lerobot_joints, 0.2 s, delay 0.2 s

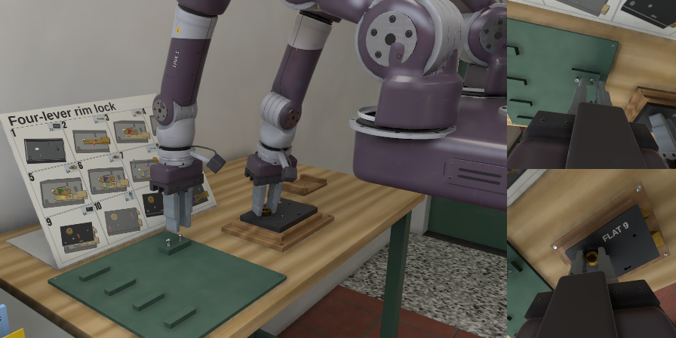R joints -33 33 58 71 -47 16 101, 417 -13 43, 22 -9 -97, -39 -92 0, 26. L joints -2 60 8 91 0 21 2, 487 175 49, 0 0 -100, -1 -100 0, 20. Torso joints 833. Base. Camera -158 789 424, 58 -76 -29, -79 -61 1
{"right_j1.pos": -32.7, "right_j2.pos": 32.6, "right_j3.pos": 57.9, "right_j4.pos": 70.8, "right_j5.pos": -47.5, "right_j6.pos": 15.7, "right_j7.pos": 101.3, "right_grip.pos": 27, "left_j1.pos": -2.0, "left_j2.pos": 59.9, "left_j3.pos": 8.3, "left_j4.pos": 91.1, "left_j5.pos": -0.4, "left_j6.pos": 20.7, "left_j7.pos": 2.1, "left_grip.pos": 21, "t1.pos": 833.3, "forward.pos": 0.0, "left.pos": 0.0, "turn_left.pos": 0.0}

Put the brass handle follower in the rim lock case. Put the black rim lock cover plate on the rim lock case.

{"right_j1.pos": -32.8, "right_j2.pos": 32.6, "right_j3.pos": 58.0, "right_j4.pos": 70.6, "right_j5.pos": -47.6, "right_j6.pos": 15.7, "right_j7.pos": 101.5, "right_grip.pos": 0, "left_j1.pos": -2.2, "left_j2.pos": 62.0, "left_j3.pos": 9.0, "left_j4.pos": 89.9, "left_j5.pos": -0.4, "left_j6.pos": 19.2, "left_j7.pos": 2.3, "left_grip.pos": 21, "t1.pos": 833.2, "forward.pos": -0.1, "left.pos": 0.1, "turn_left.pos": 0.0}
